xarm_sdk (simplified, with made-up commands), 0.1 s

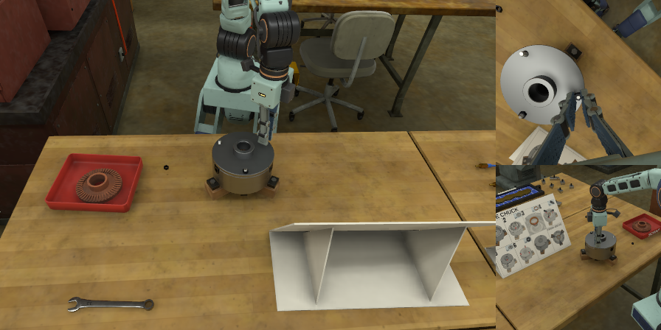R 422 149 1006, 0 0 -100, -93 36 0, 12. Base. Camera 1079 174 1583, -68 -7 -73, -16 99 6
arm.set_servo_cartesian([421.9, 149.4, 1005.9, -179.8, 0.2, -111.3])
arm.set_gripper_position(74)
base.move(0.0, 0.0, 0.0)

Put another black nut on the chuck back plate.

arm.set_servo_cartesian([421.4, 148.6, 1006.9, -179.8, 0.2, -135.8])
arm.set_gripper_position(168)
